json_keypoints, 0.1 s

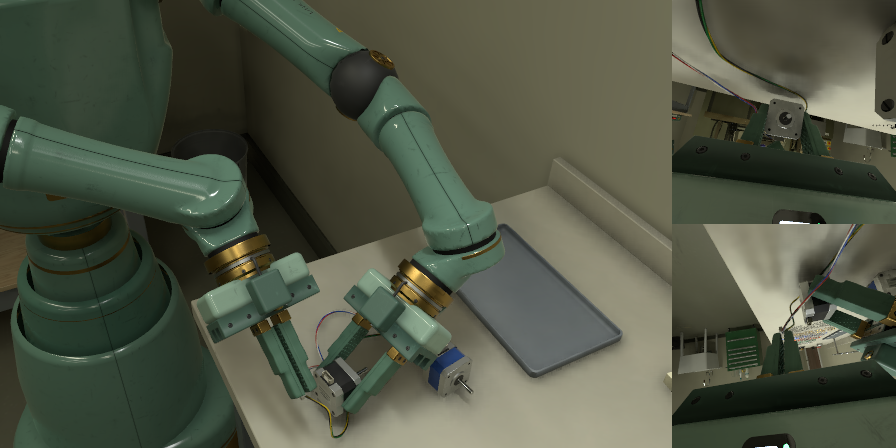R 643 148 81, 76 12 -64, -17 99 -1, 4. L 632 200 36, 14 -77 -62, 99 17 1, 42. Camera 1064 -27 661, -69 35 -63, 45 89 1
{"right": {"points": [552.1, 132.8, 158.6, 644.7, 135.9, 81.5, 640.7, 159.4, 81.3]}, "left": {"points": [616.0, 292.9, 110.2, 662.8, 205.2, 36.1, 601.9, 194.8, 35.8]}}

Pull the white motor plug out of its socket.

{"right": {"points": [552.5, 133.0, 144.7, 644.2, 138.3, 66.8, 640.8, 158.0, 66.7]}, "left": {"points": [608.4, 332.2, 133.1, 649.7, 243.3, 59.3, 599.2, 234.8, 59.1]}}
